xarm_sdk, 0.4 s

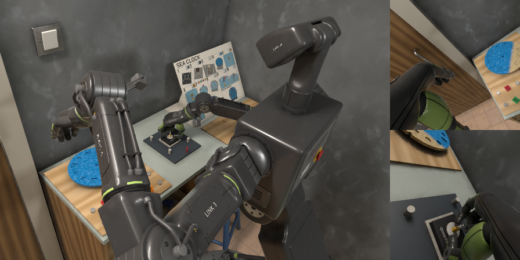R 504 -100 29, 12 2 -99, 79 60 11, 11, tips 17 28 107, 17 64 109, 6 44 65, -10 41 58, -22 41 52. L 334 386 382, 0 0 -100, -100 0 0, 96, tips 15 12 123, 21 -106 124, 4 -106 125, -13 -107 122, -28 -104 102. Base. Camera -164 679 864, 45 -65 -61, -77 -63 9
right.set_servo_cartesian([503.8, -99.7, 29.0, 173.9, 3.0, 126.8])
right.set_gripper_position(93)
right.move_thumb(17.4, 28.3, 107.2)
right.move_index(17.5, 63.6, 108.9)
right.move_middle(6.5, 44.1, 64.9)
right.move_ring(-10.4, 41.5, 57.6)
right.move_little(-21.9, 41.4, 51.8)
left.set_servo_cartesian([333.9, 385.6, 381.8, 179.9, -0.1, -90.0])
left.set_gripper_position(850)
left.move_thumb(15.0, 12.0, 123.1)
left.move_index(21.1, -105.7, 124.2)
left.move_middle(4.0, -106.2, 125.3)
left.move_ring(-12.6, -106.9, 121.5)
left.move_little(-28.2, -104.4, 102.2)
base.move(0.0, 0.0, 0.0)

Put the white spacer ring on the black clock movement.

right.set_servo_cartesian([503.3, -99.8, 24.1, 173.8, 3.0, 126.8])
right.set_gripper_position(0)
right.move_thumb(17.1, 31.9, 104.9)
right.move_index(18.6, 57.6, 106.3)
right.move_middle(6.4, 44.1, 65.1)
right.move_ring(-10.6, 41.6, 57.6)
right.move_little(-21.5, 41.4, 51.6)
left.set_servo_cartesian([333.6, 385.6, 381.9, 179.9, -0.1, -90.0])
left.move_index(20.1, -105.7, 124.2)
left.move_middle(4.0, -98.2, 125.3)
left.move_ring(-12.6, -102.9, 122.0)
base.move(-0.1, 0.0, 0.0)
